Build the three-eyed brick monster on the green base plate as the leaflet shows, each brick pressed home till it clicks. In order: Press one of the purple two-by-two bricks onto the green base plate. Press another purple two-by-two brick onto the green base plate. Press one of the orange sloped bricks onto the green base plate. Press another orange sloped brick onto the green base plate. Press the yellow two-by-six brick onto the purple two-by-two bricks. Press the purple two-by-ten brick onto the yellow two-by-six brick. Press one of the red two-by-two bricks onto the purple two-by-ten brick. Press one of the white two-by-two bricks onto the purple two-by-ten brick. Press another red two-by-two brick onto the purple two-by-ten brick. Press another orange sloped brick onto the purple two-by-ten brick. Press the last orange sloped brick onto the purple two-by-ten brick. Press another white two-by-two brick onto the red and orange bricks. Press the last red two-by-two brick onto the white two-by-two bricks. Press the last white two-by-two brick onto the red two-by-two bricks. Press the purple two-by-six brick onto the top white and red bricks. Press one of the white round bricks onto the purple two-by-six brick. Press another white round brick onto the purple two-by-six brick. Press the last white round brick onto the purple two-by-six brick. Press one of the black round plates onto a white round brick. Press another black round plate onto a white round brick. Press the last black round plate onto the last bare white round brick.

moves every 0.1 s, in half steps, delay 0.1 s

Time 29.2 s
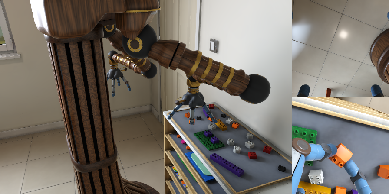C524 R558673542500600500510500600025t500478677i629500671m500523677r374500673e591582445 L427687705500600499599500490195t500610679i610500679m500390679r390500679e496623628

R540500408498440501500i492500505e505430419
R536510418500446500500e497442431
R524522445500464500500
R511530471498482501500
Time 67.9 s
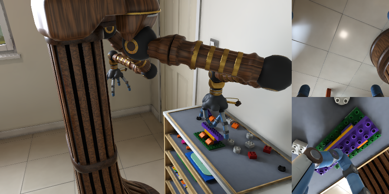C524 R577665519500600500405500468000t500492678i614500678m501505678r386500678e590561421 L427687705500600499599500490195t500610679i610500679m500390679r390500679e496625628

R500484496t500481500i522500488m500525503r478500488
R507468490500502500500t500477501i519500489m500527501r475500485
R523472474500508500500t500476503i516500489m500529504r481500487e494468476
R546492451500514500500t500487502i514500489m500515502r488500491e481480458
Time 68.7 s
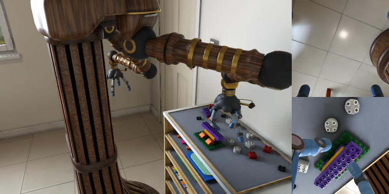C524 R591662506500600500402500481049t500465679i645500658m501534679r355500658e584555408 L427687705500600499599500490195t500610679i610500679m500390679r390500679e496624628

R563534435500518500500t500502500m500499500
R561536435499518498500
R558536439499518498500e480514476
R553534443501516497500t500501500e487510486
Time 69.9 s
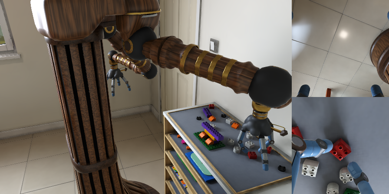C524 R616677480500600500400500508045t500468679i646500658m501533679r354500657e574561396 L427687705500600499599500490195t500610679i610500679m500390679r390500679e496624628

R499536498500502500500t500511500m499488500
R497530499t500504499i499500501m500494498r501500501
Rt500513494i495500505m500481491r506500505
Rt500502499i501500500m500496498r500500501
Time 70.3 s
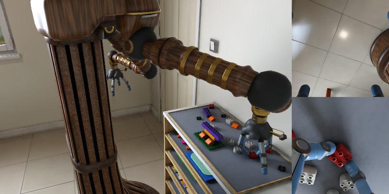C524 R616683480500600500400500509030t500476679i646500658m500525679r354500657e574565397 L427687705500600499599500490195t500610679i610500679m500390679r390500679e496625628

Rt500513495i497500503m500483493r503500503
Rt500522488i496500503m500470482r507500505
R498494501t500528483i491500507m500462474
R492476506t500526483i491500507r508500506
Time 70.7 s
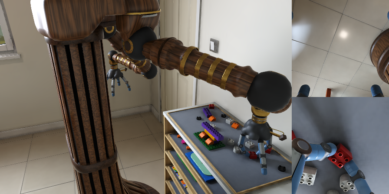C524 R616683480500600500400500509025t500478678i641500662m500522678r360500663e574564397 L427687705500600499599500490195t500610679i610500679m500390679r390500679e496625628

R481456515500494500500i492500506r508500505
R457446532500486500500i492500505r508500505
R437446550500480500500i492500505r508500505e518468516
R429448561500478500500t500525484i492500505r508500505
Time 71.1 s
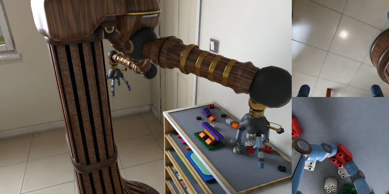C524 R611675484500600500400500503025t500478677i632500669m500523678r369500668e575560397 L427687704500600500599500490195t500610679i610500679m500390679r390500679e496624628

R426452564500476500500i492500505r508500505
R426456564500476500500i493500504r509500504
R425462562501476502500r509500504
R424480560499476503500
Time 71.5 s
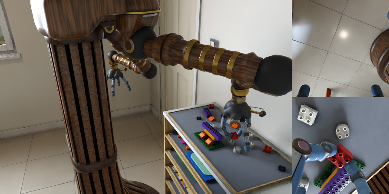C524 R593663500501600500401501483025t500478677i622500675m500523678r380500675e581554404 L427687705500600499599500490195t500610679i610500679m500390679r390500679e496624628

R430496558499478503500i498500501r503500502
R449510543501484502500e524514544
R469518525501490502500
R484512509
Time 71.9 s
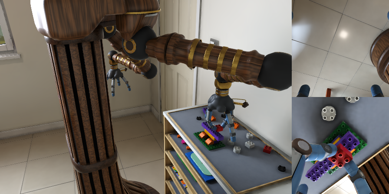C524 R581662510501600500405500470025t500478677i620500676m500523678r384500677e586556412 L427687705500600499599500490195t500610679i610500679m500390679r390500679e496624628

hold
R499500498502500499500
hold
hold
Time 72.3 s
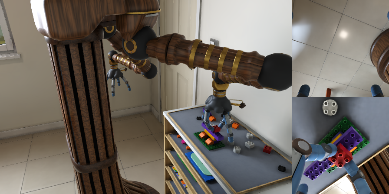C524 R579664512500600500405500468025t500478677i620500676m500523678r384500677e587558414 L427687705500600499599500490195t500610679i610500679m500390679r390500679e496624628

R499502498
R499506498
R499506498
R499504498
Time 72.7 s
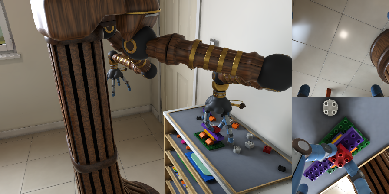C524 R579665512500600500405500468025t500478677i620500676m500523678r384500677e586558414 L427687705500600499599500490195t500610679i610500679m500390679r390500679e496624628

R499504498
R499506498
R499508498
R499510498
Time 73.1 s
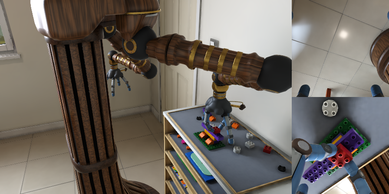C524 R580666511500600500405500468025t500478677i620500676m500523678r384500677e586559414 L427687705500600499599500490195t500610679i610500679m500390679r390500679e496624628

R499514498
R499518498
hold
hold
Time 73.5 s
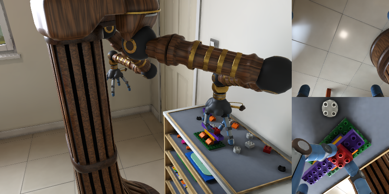C524 R580667512500600500405500468024t500479677i620500676m500522677r384500677e586560414 L427687705500600499599500490195t500610679i610500679m500390679r390500679e496624628

R499506498t500519489i499500500m500471482
R499502498t500507497m500489495
R499500498t500499500i501500500m500500501
Rt500499500i501500500m500501500
Rt500498499m500501499
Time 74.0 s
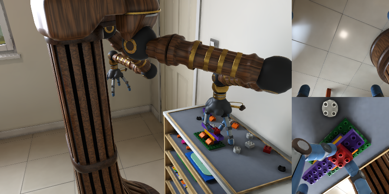C524 R580667512500600500405500468028t500477678i620500676m500525679r384500677e586560414 L427687705500600499599500490195t500610679i610500679m500390679r390500679e496624628

R499496498t500498500m500501499
R499478498t500494500i504500497m500505500r494500497
R505460496t500493501i514500492m500507501r484500491
R529452491500498500500i516500490r480500488
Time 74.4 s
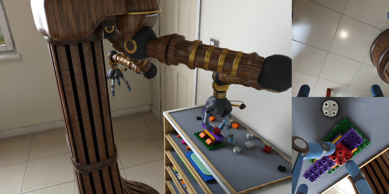C524 R580663511500600500405500468038t500471678i624500673m500529678r379500674e586557413 L427687705500600499599500490195t500610679i610500679m500390679r390500679e496624628

R553458487500496500500i516500489r480500488
R570486484500494500500r484500489
R576516479500494500500i507500494r490500492
R576534479500496500500r495500495
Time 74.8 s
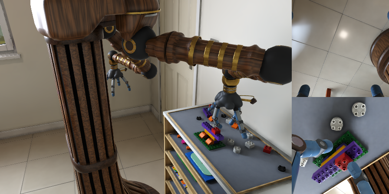C524 R592659509500600500406500465044t500468678i635500667m500532679r358500661e586552411 L427687705500600499599500490195t500610679i610500679m500390679r390500679e496624628

R572540481500496500500t500499500r498500498
R572542481499494498500i506500495r495500496e504516509
R571542481501494497500r495500496e505514511
R565538484r496500496e504522514
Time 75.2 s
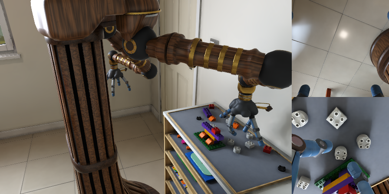C524 R609668504500600500408499461045t500468678i635500666m500532679r356500660e586555412 L427687705500600499599500490195t500610679i610500679m500390679r390500679e496624628

R557534485501498497500r499500499e504522514
R539530489499496498500i506500495r499500499
R521526493r497500497
R507514497
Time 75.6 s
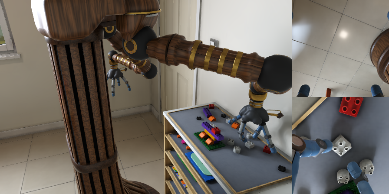C524 R620676502499600500409499459045t500468678i637500665m500532679r356500660e587559414 L427687705500600499599500490195t500610679i610500679m500390679r390500679e496624628

R499504498i505500496
Ri505500496
Ri505500496
R497502499t500502500i505500495m500497500r497500498
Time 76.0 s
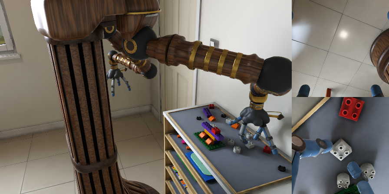C524 R621677502500600500409500459045t500468678i642500661m500532679r357500660e587560415 L427687705500600499599500490195t500610679i610500679m500390679r390500679e496624628

R497518499t500508500m500492500
R498534496t500511500m500489500
R498528496t500503499i503500497m500494498r499500499
R497510499t500511494i501500499m500481490r505500504
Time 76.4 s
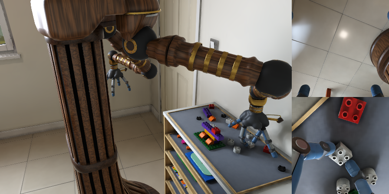C524 R621683501500600500409500459029t500476679i641500662m500525679r354500658e586564415 L427687705500600499599500490195t500610679i610500679m500390679r390500679e496624628

Rt500521488i499500501m500469480r508500506
Rt500528483i495500504m500463475r508500506
Rt500526484i494500505m500465476r508500506
R499494498i493500505r508500506
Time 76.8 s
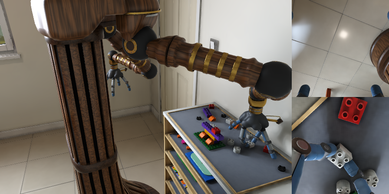C524 R621683501500600500409500459025t500478677i637500666m500522677r363500664e586564415 L427687705500600499599500490195t500610679i610500679m500390679r390500679e496624628

R497476499i494500504r508500505
R490458502i496500503r508500505
R466450513500502500500r508500505
R443450524500504500500i502500499r508500505e504474498
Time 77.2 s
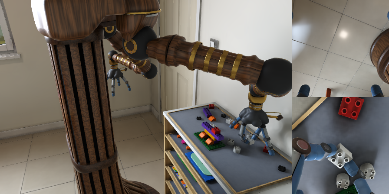C524 R619677502500600500409500459025t500478677i628500672m501522677r371500670e586561414 L427687705500600499599500490195t500610679i610500679m500390679r390500679e496624628

R433450526500504500500r508500504e505472502
R432450529501504502500r509500504e505474502
R432450529501504502500
R432450529500504500500
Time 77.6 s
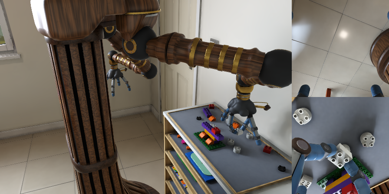C524 R605665508501600500407501462025t500478677i629500671m501522677r381500675e587555413 L427687705500600499599500490195t500610679i610500679m500390679r390500679e496624628

R429454528500504500500
R427460528499504503500
R423476533499504503500
R423492533499504503500
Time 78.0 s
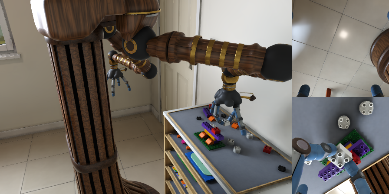C524 R587656516501600500406501466025t500478677i629500671m501522677r384500676e589552417 L427687705500600499599500490195t500610679i610500679m500390679r390500679e496624628

R437514526501504502500
R455534516
R475540507501502502500
R492532501
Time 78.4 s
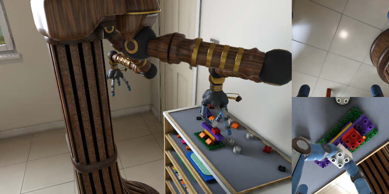C524 R577661520500600500405500467025t500478677i629500671m501522677r384500676e590557421 L427687705500600499599500490195t500610679i610500679m500390679r390500679e496624628

R497518499
hold
hold
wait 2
R501504493501500497500t500525484m499465477r501500501
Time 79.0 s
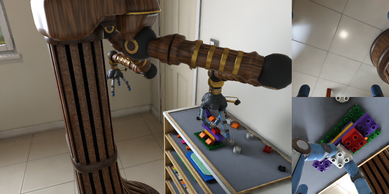C524 R576664520500600500405500468025t500478677i629500671m501522677r384500676e590560422 L427687705500600499599500490195t500610679i610500679m500390679r390500679e496624628

R502508490500500496500
R501506493500500496500
R498504496
hold
